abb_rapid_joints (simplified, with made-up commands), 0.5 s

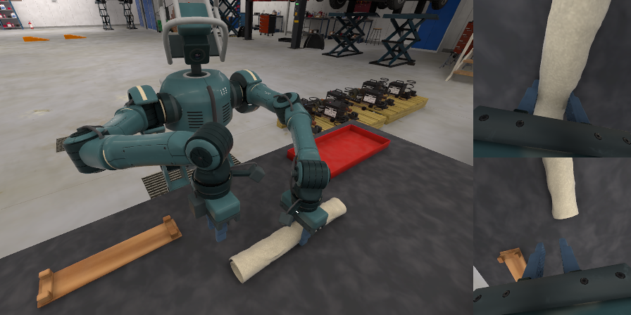R joints 100 33 -82 71 -86 105 -50, 554 -211 137, 0 1 -100, 100 -1 0, 26. L joints 99 -8 -116 34 -62 82 -53, 603 3 17, 0 0 -100, -100 0 0, 40. Torso joints 244. Base. Camera 818 -335 525, -69 45 -57, 55 84 1
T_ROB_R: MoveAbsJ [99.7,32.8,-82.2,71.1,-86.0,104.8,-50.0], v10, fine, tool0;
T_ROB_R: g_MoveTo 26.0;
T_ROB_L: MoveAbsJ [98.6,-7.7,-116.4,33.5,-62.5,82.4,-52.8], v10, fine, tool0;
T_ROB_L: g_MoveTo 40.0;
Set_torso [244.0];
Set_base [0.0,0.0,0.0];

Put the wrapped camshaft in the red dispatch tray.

T_ROB_R: MoveAbsJ [99.8,33.0,-82.2,71.4,-86.0,104.8,-49.8], v10, fine, tool0;
T_ROB_L: MoveAbsJ [109.5,5.4,-113.8,52.6,-61.6,85.2,-48.2], v200, fine, tool0;
T_ROB_L: g_MoveTo 26.2;
Set_base [-0.1,0.0,0.0];
